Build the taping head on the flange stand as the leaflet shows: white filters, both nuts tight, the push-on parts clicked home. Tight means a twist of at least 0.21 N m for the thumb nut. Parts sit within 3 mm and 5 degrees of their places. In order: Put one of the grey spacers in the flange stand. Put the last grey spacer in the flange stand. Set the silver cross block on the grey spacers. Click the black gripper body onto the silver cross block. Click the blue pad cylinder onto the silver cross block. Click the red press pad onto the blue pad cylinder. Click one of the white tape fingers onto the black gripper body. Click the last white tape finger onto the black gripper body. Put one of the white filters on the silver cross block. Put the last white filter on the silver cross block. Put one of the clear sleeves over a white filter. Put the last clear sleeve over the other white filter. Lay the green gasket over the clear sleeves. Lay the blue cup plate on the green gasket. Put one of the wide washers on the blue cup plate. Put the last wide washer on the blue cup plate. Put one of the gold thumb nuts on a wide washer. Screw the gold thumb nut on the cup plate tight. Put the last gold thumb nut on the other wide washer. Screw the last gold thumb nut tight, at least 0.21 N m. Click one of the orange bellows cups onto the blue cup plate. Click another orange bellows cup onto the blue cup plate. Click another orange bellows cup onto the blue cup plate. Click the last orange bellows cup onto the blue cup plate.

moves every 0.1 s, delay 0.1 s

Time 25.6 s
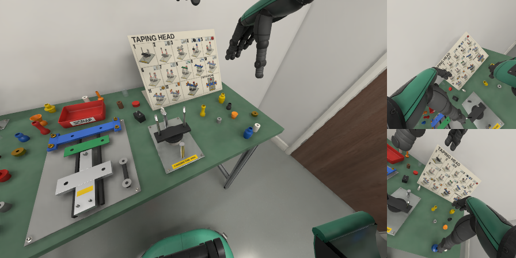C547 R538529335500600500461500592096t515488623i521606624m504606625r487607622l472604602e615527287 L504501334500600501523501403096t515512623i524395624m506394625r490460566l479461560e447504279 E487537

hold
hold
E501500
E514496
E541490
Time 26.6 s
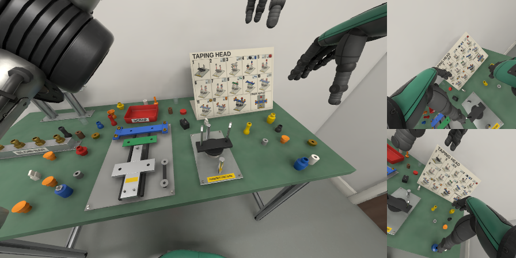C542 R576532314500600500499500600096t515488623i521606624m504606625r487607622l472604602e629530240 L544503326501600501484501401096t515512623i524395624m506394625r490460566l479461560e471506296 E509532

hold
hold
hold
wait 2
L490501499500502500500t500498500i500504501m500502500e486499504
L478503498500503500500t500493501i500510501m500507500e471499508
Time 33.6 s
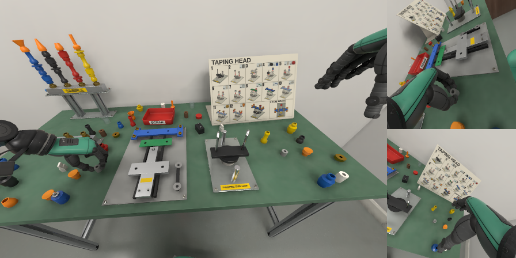C541 R580532311500600500504500600096t515488623i521606624m504606625r487607622l472604602e629530235 L420591314500600500417500444012t515467624i524439625m506441625r490459558l479460553e379532223 E512531

L547474503500493500500r500499499l500499499e498501513
L549476504500492500500e498502521
L550477504500492500500
L550479504500492500500r499499499l500500499
L551479504501492500500
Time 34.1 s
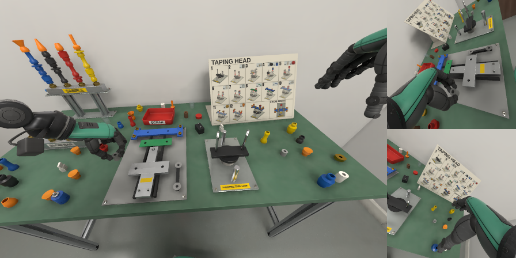C541 R580532311500600500504500600096t515488623i521606624m504606625r487607622l472604602e629530235 L448577316500600500426500432012t515467624i524440625m506441625r490458557l478459552e378533235 E512531

L552480504501492500500
L552480504500492500500t501492498i498505498m500503499r500499499
L552480504500492499500t502491498i498506498m500504499
L552480504501492499500t502490497m500504498
L552481504501492499500
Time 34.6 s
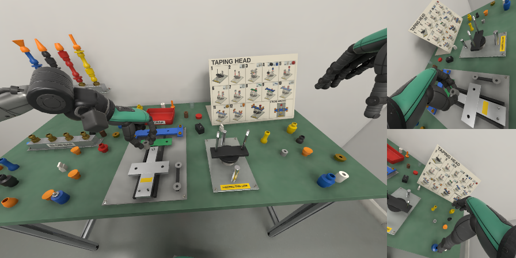C541 R580532311500600500504500600096t515488623i521606624m504606625r487607622l472604602e629530235 L476566318500600500436500423011t516467624i523440625m506442625r490457556l478459551e384535264 E512531

L552482504500492500500t501490497e537498562
L553482504500493500500e544493558
L553482504501493500500t500494499i499505499m500502500e549490552
L553483504501493499500e553490545
L552485503500493500500m500502499e554488538
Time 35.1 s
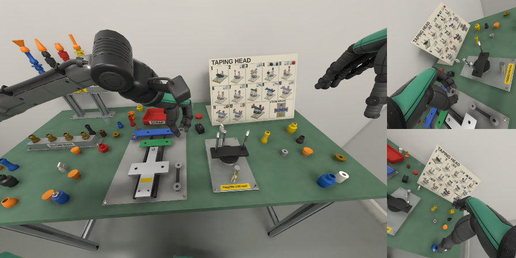C541 R580532311500600500504500600096t515488623i521606624m504606625r487607622l472604602e629530235 L500558320500600500446500416012t516467624i523439626m506441625r490457556l478459551e407532294 E512531

L549488503500493500500t500493498e552488530
L539493502501494499500e540490519
L527499501501496499500t500492497m500503499
L513500501t500493498m500502499
hold
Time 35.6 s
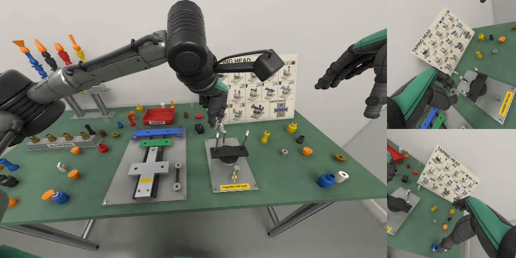C541 R580532311500600500504500600096t515488623i521606624m504606625r487607622l472604602e629530235 L521555322500600500455500411012t515467624i523439626m506441624r490457556l478459551e426528303 E512531

hold
hold
L500500499
L501502499
L501504499
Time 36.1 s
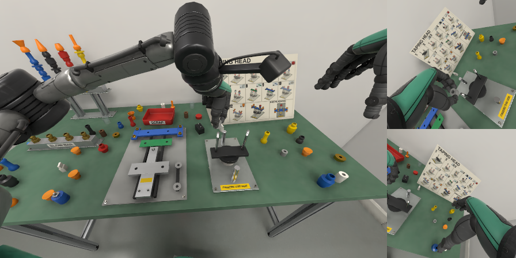C541 R580532311500600500504500600096t515488623i521606624m504606625r487607622l472604602e629530235 L521555322500600500455500411012t515467624i523440626m506441624r490457556l478459551e426529303 E512531

L501505499
L501505499
L502505499
L502505499
L501505499
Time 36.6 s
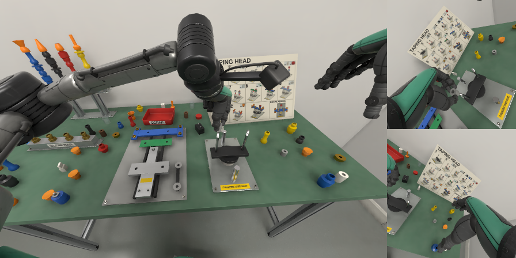C541 R580532311500600500504500600096t515488623i521606624m504606625r487607622l472604602e629530235 L522558322500600500455500411012t515467624i523440626m506441624r490457556l478459551e427530304 E512531

L500505499
L500505499
L500506500
L500506500
L499506500
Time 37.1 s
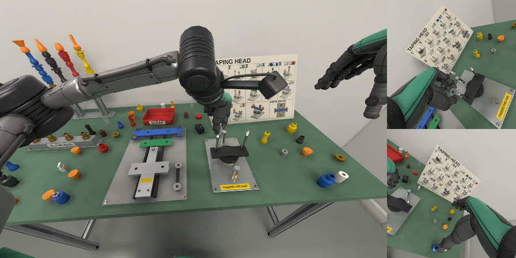C541 R580532311500600500504500600096t515488623i521606624m504606625r487607622l472604602e629530235 L522561321500600500455500411012t515467624i523440626m506441624r490457556l478459551e426531304 E512531

L499505500
L500505500
L500505499
L500505499
L500505500
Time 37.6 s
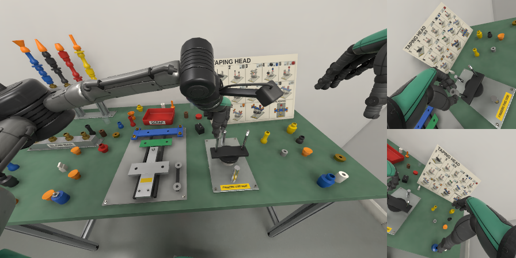C541 R580532311500600500504500600096t515488623i521606624m504606625r487607622l472604602e629530235 L522564321500600500455500411012t515467624i523440626m506441624r490457556l478459551e426533304 E512531

L500506500
L500506500
L500506500
L499506499
L499505499
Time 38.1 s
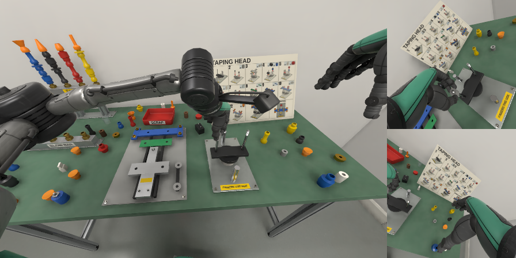C541 R580532311500600500504500600096t515488623i521606624m504606625r487607622l472604602e629530234 L522567321500600500455500411012t515467624i523439626m506441624r490457556l478459551e426534304 E512531

L500505500
L500505500
L500505500
L500505500
L500506499
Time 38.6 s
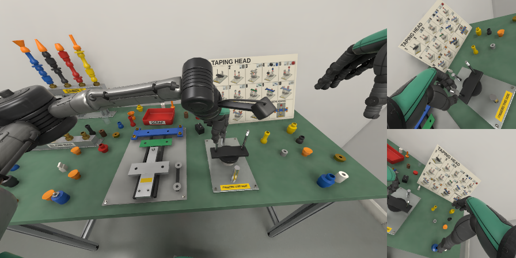C541 R580532311500600500504500600096t515488623i521606624m504606625r487607622l472604602e629530235 L522570321500600500455500411012t515467624i523440626m506441624r490457556l478459551e425536304 E512531

L500506499
L500505500
L500505500
L499505499
L499506499
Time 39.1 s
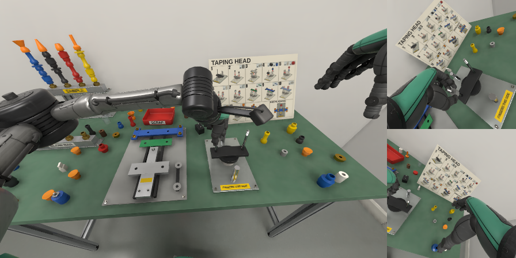C541 R580532311500600500504500600096t515488623i521606624m504606625r487607622l472604602e629530235 L522573321500600500455500411012t515467624i523440626m506441624r490457556l478459551e425537304 E512531

L500506500
L500506500
L500505499
L500505499
L500505500
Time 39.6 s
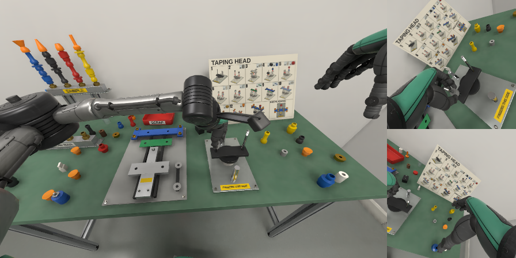C541 R580532311500600500504500600096t515488623i521606624m504606625r487607622l472604602e629530234 L522576321500600500455500411012t515467624i523439626m506441624r490457556l478459551e425539303 E512531

L500505500e499499500
L500505499
L500505499
L499506500
L499506500
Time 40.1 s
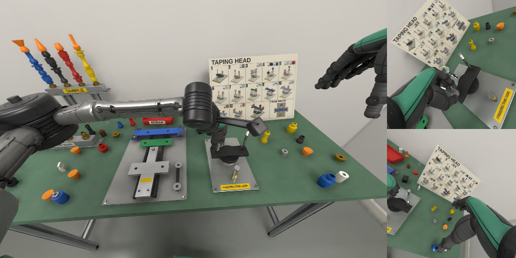C541 R580532311500600500504500600096t515488623i521606624m504606625r487607622l472604602e629530234 L522579321500600500455500411012t515467624i523439626m506441624r490457556l478459551e425539303 E512531

L500505499
L500505499
L500506500
L500506500
L500505499
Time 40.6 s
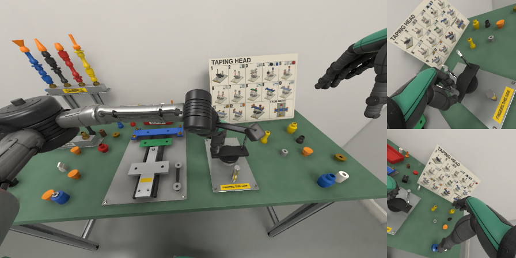C541 R580532311500600500504500600096t515488623i521606624m504606625r487607622l472604602e629530235 L522582321500600500455500411012t515467624i523440626m506441624r490457556l478459551e425541303 E512531

L500505499
L500500500t501493498i500506498m500503499
Lt502492498
Li499506498m500504499
Lt501492498
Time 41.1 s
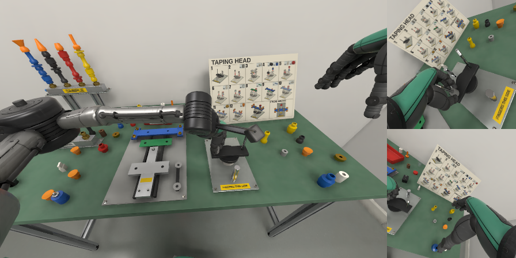C541 R580532311500600500504500600096t515488623i521606624m504606625r487607622l472604602e629530234 L522582321500600500455500411011t515467624i524440625m506441624r490457556l478459551e425541303 E512531

L500499499
hold
Li499505498m500503499
Lt501496499i500502499m500501499
L500498500t500501500i500500501m500500499
Li500499500m500499500
L500500500t500502500i500499500m500499500
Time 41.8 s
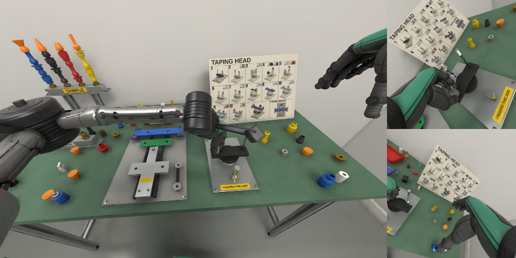C541 R580532311500600500504500600096t515488623i521606624m504606625r487607622l472604602e629530235 L522582321500600500455500411013t515468624i524439626m506440624r490457556l478459551e425541303 E512531

Lt500502500i500498499m500498500
Lt500503500i500497500m500496500
Lt500506500i499492500m500491501r500500503l500501503
Lr500501504
Lr500502507l501502504
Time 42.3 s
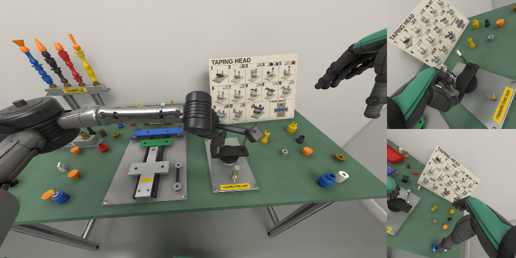C541 R580532311500600500504500600096t515488623i521606624m504606625r487607622l472604602e629530235 L522582321500600500455500411027t515474624i524432626m506432625r490457558l478460553e425541303 E512531

Li500499500m500499500l501501504
Lr500500503
Lr500500502l500500503
Ri501500500r500489501l500498501 Lr500500502
Ri502500500m501500500r500458494l502476507 Ll500500502
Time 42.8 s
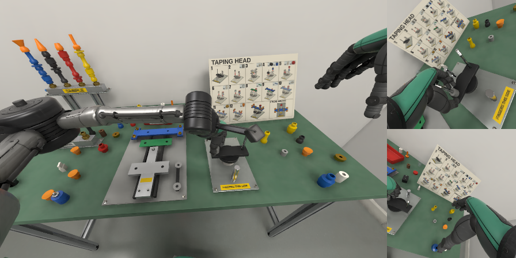C541 R580532311500600500504500600096t515488623i521606624m504606625r487605622l472604603e629530235 L522582321500600500455500411029t515475624i524431626m506431625r490459564l478461558e425541303 E512531

Rm502500500r502436467l506446496
Ri502500500m502500500r503448447l507438468 Lr500501501
Rr502475456l504462454
Rl502488462
Rl500500484
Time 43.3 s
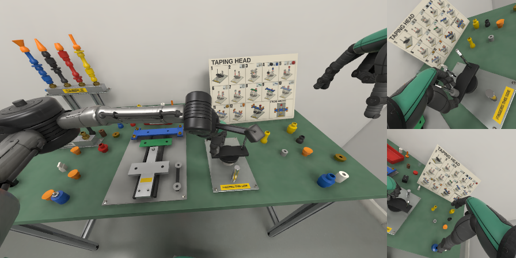C541 R580532311500600500504500600096t515488623i524605624m506606625r490539571l478539565e629530235 L522582321500600500455500411029t515475624i524431626m506431625r490460566l478461559e425541303 E512531

Ri500498501r500501495l501500494
R501505502t500506501i500491501m500494500 L500492500
R502513505500499500500t500511501i500486501m500488500 L500480500
R504522508t500511501i500488500m500488500 L500465500
R505529510500499500500t500513500i500490499m500488500 L500454500
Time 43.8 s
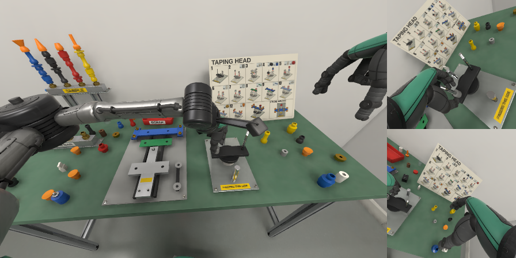C541 R581537313500600500503500600081t515498624i524592626m506596625r490540566l479539559e630532233 L522574321501600500455500411029t515475624i524431626m506431625r490460566l478461559e425538303 E512531

R505533510500498500500t500513500i500489500m500488500 L493451503e500478499
R505533509t500513500i500488500m500488500 L482455508500499501500e488480495
R503533509500498500500t500513500i500489500m500488500 L467465514e474486488
R503533509t500505500i500495500m500495500 L456477518499499500500
R503533509501499500500t500503500i500497500m500495500 L450485521499498500500
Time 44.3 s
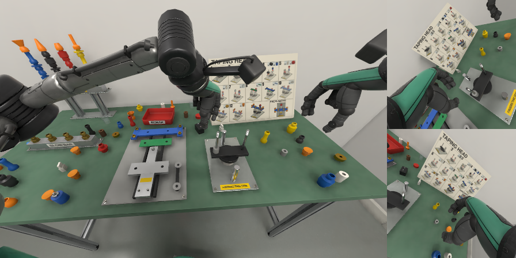C541 R583557319500600499500501600048t515515624i524577625m506579625r490540566l479539559e631537230 L507553328500600500456500410029t515475624i524431626m506431625r490460566l478461559e416530299 E512531

R504533509501498500500t500503500m500496500 L448489521
R505533509t500501500m500499500 L448490521500498501500
R505533509500499500500t500509499i499494499m500495499r500501498l500500499 L448491521
R504534509500498500500t500501500i500499500m500499500r500501500l500500501 L448492522
R503533509t500507499i500497500m500496499r500500499l500501500 L448492522500498500500e474501473
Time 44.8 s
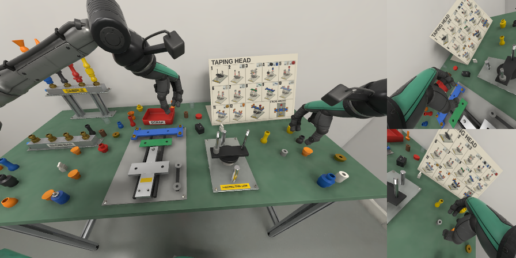C541 R585573323500600500497500600037t515521624i523572625m506574625r490540565l479539559e631542228 L482549338500600500458500409029t515475624i524431626m506431625r490460566l478461559e398532286 E512531

R504533508500499500500t500498500i500503500m500501500r500500501l500500501 L448493521e478499474
R504533508501499500500i500502500 L448494521500498500500e481501476
R503530507501498500500e499505501 L447494522e485501479
R503525505 L447495522500498501500e488501482
R502515504 L448496521
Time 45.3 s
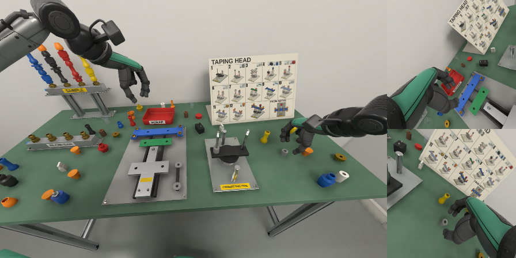C541 R587590327500600500494500600041t515519624i523575625m506575625r490540566l478539560e631545228 L452545350500600500462500408029t515475624i524431626m506431625r490460566l478461559e389533273 E512531

L450500520500498500500
L459502517
L470504513500499501500
L482504507
hold
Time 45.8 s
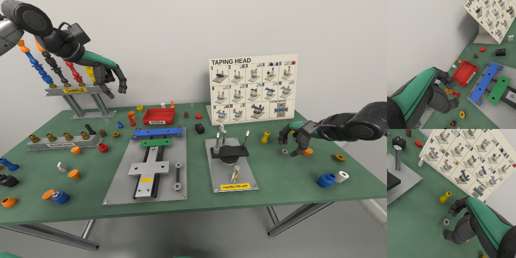C541 R587591328500600500494500600041t515519624i523575625m506575625r490540566l478539560e631546228 L436547357500600500463499407029t515475624i524431626m506431625r490460566l478461559e386533269 E512531

L499500500
R500500499
hold
R500500500
R500501501
R501507502
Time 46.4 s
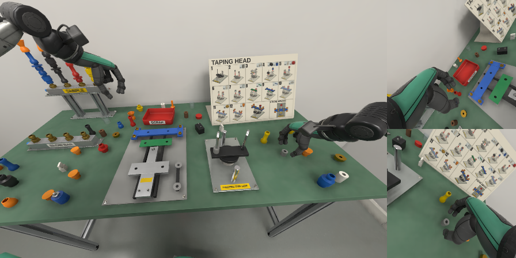C541 R587591328500600500494500600041t515519624i523575625m506575625r490540566l478539560e630546229 L435547357499600500463500407029t515475624i524431626m506431625r490460566l478461559e386533269 E512531

R502513503
R502516502
R501514501
R501508500
hold
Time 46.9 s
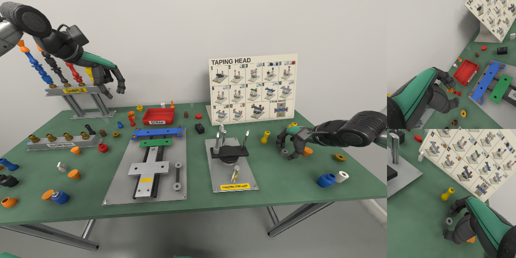C541 R588597329500600500494500600041t515519624i523575625m506575625r490540566l478539560e630547229 L435547357499600500463500407029t515475624i524431626m506431625r490460566l478461559e386533269 E512531

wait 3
R499500500t500505500i500495500m500495500
R499501500t500511500i500489500m500489500
Rt500511500i500489500m500489500
Rt500510500i500490500m500490500
Rt500501500i500499500m500499500r500500499l500500499
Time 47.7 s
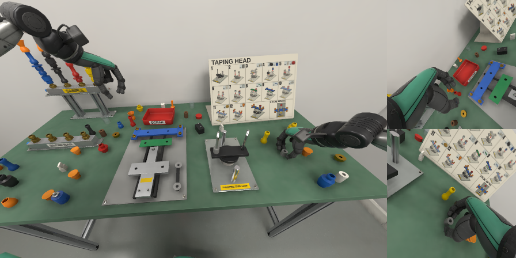C541 R588598329500600500494500600021t515529624i524565625m506565625r490540566l478539560e630548229 L435547357499600500463500407029t515475624i524431626m506431625r490460566l478461559e386533269 E512531

Ri500499500m500499500l501500500
Rt500502500i500498500m500498500
Rm500497500
Rt500501500m500499500
Rt500501500
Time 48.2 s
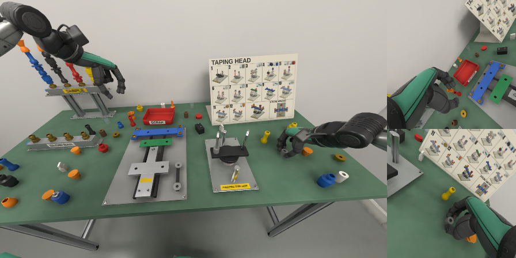C541 R588598329500600500494500600016t515531624i524562626m506561625r490540566l479539560e630548229 L435547357499600500463500407029t515475624i524431626m506431625r490460566l478461559e386533269 E512531

Rt500505499i500497499m500498499l500500499
Rt501510497i499495498m500496498r500500497l500500497
Rt501505498i499497499m500498499
Rt501506498i499496499m500497499r500500497
R500497500t501506499r500500497l501501498
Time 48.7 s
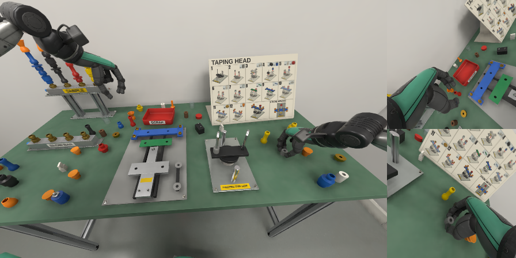C541 R588598329500600500494500600013t515532624i523561625m506560624r490540563l479539557e630548229 L435547357499600500463500407029t515475624i524431626m506431625r490460566l478461559e386533269 E512531

R499488500l501501498
R495476499r500500497l501501498
R485465498t501507498r500500497l500500498
R475457497
R468455496i499495499r500501498l500500498
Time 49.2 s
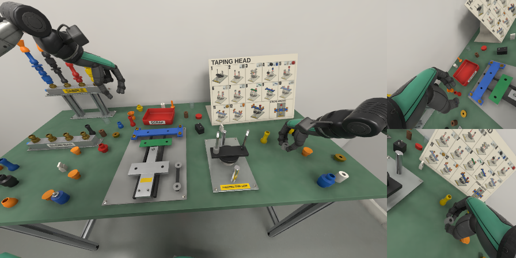C541 R581582328500600501494499600013t515533624i524561625m506560625r490540559l479540553e630545232 L435547357499600500463500407029t515475624i524431626m506431625r490460566l478461559e386533269 E512531

R465455495t501508498i499494498m500497499r500501498l500501498e494490523
R463457495t501509497m500496499e492488526 L500500500
R462458495t501510497r500501498
R461460495l500501499
R459463494r499501499
